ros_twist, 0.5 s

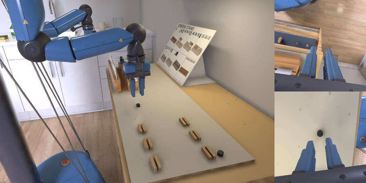R 362 -311 68, 0 0 -100, -95 30 0, 25. L 404 265 134, 0 -1 -100, 37 93 -1, 19. Base. Camera -3 -861 387, 50 75 -43, 83 -56 -3

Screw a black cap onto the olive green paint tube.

right_twist: {linear: {x: -0.005, y: -0.012, z: -0.012}, angular: {x: 0.01, y: 0.00, z: 0.21}}
right_gripper: {position: 0.025}
left_twist: {linear: {x: 0.000, y: 0.000, z: 0.000}, angular: {x: 0.00, y: 0.00, z: 0.00}}
left_gripper: {position: 0.019}
cmd_vel: {linear: {x: 0.000, y: 0.000}, angular: {z: 0.000}}
